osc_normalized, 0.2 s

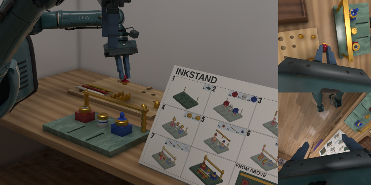R 332 -117 401, 0 0 -100, 0 100 0, 110. L 451 425 148, 12 -35 -93, -94 -33 0, 13. Base. Camera 213 -1132 613, 17 93 -32, 98 -17 3

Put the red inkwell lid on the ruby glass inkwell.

[0.000, 0.000, 0.000, 0.000, 0.000, 0.000, -1.00, -0.236, -0.140, -0.003, -0.002, -0.001, -0.389, 0.99, 0.000, 0.000, 0.000]
